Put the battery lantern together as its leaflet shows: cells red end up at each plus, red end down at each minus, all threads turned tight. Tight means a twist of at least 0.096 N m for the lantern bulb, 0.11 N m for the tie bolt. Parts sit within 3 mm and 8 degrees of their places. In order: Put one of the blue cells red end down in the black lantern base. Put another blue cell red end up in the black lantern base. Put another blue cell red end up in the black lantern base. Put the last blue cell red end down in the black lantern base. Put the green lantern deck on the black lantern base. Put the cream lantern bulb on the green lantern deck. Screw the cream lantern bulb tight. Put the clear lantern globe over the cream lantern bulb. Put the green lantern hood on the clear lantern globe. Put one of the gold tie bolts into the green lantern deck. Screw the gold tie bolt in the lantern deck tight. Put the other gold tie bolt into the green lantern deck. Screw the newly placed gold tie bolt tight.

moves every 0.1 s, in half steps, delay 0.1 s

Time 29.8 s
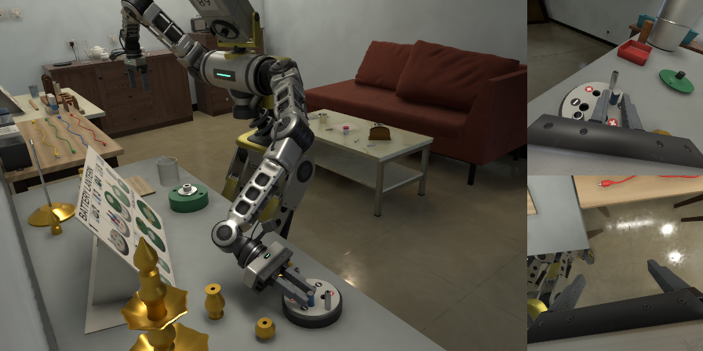C524 R363591689500600500434500575110e392507629 L514645415577537447443500418022e512584489

L495450503e521462492
L475438527502508499500
L453442553504518500500
L434456572504524500500
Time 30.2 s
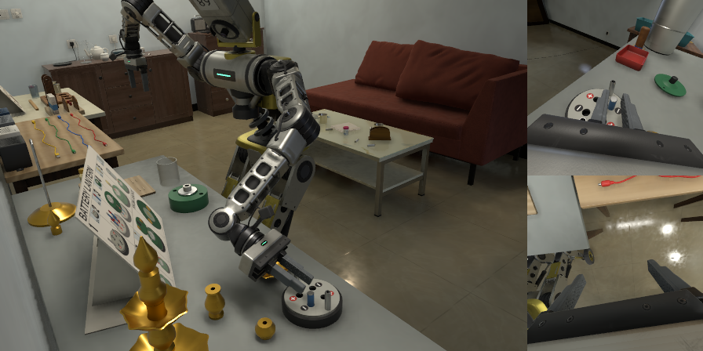C524 R363591689500600500434500575110e392507629 L512637418575537445441501419022e517577488

L421472585506526499500
L417482589508528497500
L415482591506530499500e481482496
L415482591506530499500e468476494
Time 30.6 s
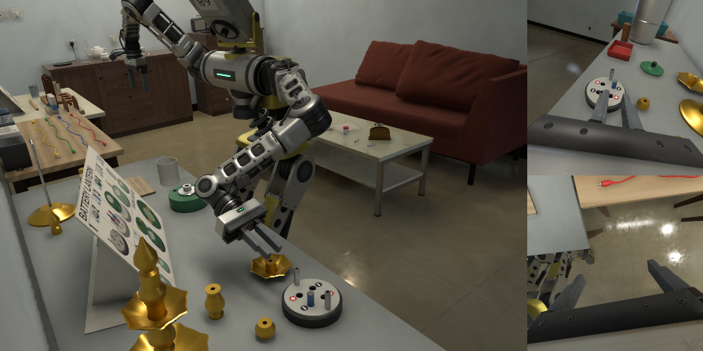C524 R363591689500600500434500575110e392507629 L495629436563540433426505433022e522572487

L416484592508530497500e452478495
L418488596508530497500e446480496
L418488596506530499520e438484499
L419492597508532497500e427478500
